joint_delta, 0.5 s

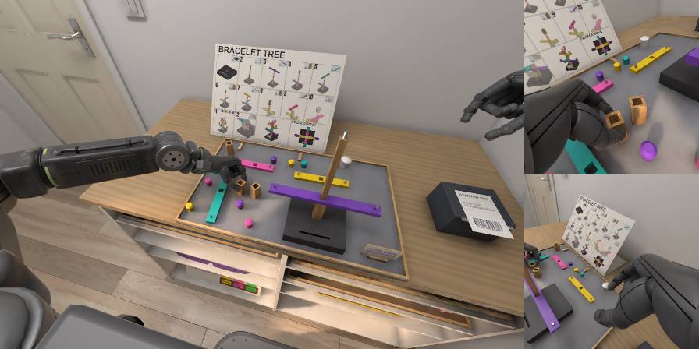R joints 129 67 -110 97 130 -64 12, 494 -240 299, -21 45 -87, 91 43 0, 20, tips 13 16 105, 13 62 105, 5 36 62, -9 34 56, -18 33 50. L joints 77 70 -93 116 85 -32 36, 475 174 45, -15 -48 -87, -95 32 0, 8, tips 13 -26 105, 12 -56 105, 5 -37 56, -8 -34 51, -18 -33 45. Torso joints 625. Base. Camera 130 20 495, 65 17 -74, 26 -97 0

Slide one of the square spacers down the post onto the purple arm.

Rt500500500i500500500m500500499r500501499l500500500 L541503528520524438509492t501488497i502512496m500499497r500499497l500499498 B500500500
